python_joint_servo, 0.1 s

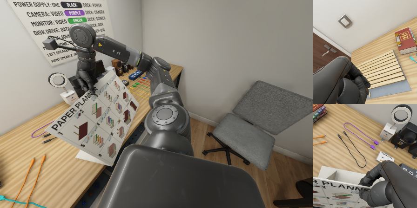R joints 75 76 -47 101 -85 102 -134, 390 -385 253, -40 35 -85, 86 -20 -48, 0, tips 14 40 124, 23 51 125, 7 55 125, -10 43 56, -22 42 51. L joints 87 49 -40 114 70 -113 48, 448 250 349, 0 0 -100, -100 -1 0, 0, tips 21 -44 80, 17 -48 125, 6 -44 75, -10 -40 66, -22 -39 60. Torso joints 286. Base. Head -77 44. Camera 32 -82 560, 13 -70 -70, -97 -22 4
right.servo_j([1.315, 1.325, -0.818, 1.766, -1.485, 1.784, -2.335])
right.gripper.move(0.000)
right.move_thumb(0.014, 0.040, 0.124)
right.move_index(0.023, 0.051, 0.125)
right.move_middle(0.007, 0.055, 0.125)
right.move_ring(-0.010, 0.043, 0.056)
right.move_little(-0.022, 0.042, 0.051)
left.servo_j([1.510, 0.862, -0.705, 1.984, 1.213, -1.964, 0.846])
left.gripper.move(0.000)
left.move_thumb(0.021, -0.044, 0.080)
left.move_index(0.017, -0.048, 0.125)
left.move_middle(0.006, -0.044, 0.075)
left.move_ring(-0.010, -0.040, 0.066)
left.move_little(-0.022, -0.039, 0.060)
torso.move(0.286)
base.move(0.000, 0.000, 0.000)
head.move(-1.346, 0.763)

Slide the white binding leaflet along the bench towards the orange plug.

right.servo_j([1.334, 1.248, -0.823, 1.808, -1.512, 1.797, -2.205])
right.move_thumb(0.017, 0.056, 0.118)
right.move_index(0.022, 0.045, 0.122)
right.move_middle(0.005, 0.047, 0.121)
right.move_little(-0.021, 0.041, 0.052)
left.move_middle(0.006, -0.043, 0.075)
left.move_ring(-0.010, -0.040, 0.067)
left.move_little(-0.022, -0.039, 0.059)
